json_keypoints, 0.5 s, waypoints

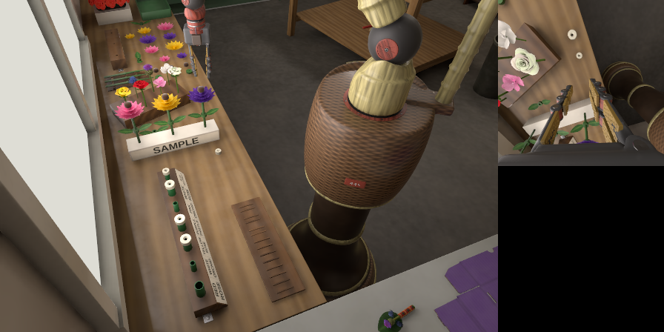R -145 -642 1039, 3 2 -100, -33 94 1, 36. Base. Camera 936 -107 1772, -65 -21 -73, -30 95 0
{"arm": {"points": [-147.5, -644.0, 1159.4, -135.2, -668.1, 1039.2, -153.8, -614.9, 1039.8]}, "base": [0.0, 0.0, 0.000]}

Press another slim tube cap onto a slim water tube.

{"arm": {"points": [-201.4, -660.5, 1046.5, -190.8, -686.3, 926.5, -210.3, -633.5, 926.6]}, "base": [0.1, 0.1, 0.000]}
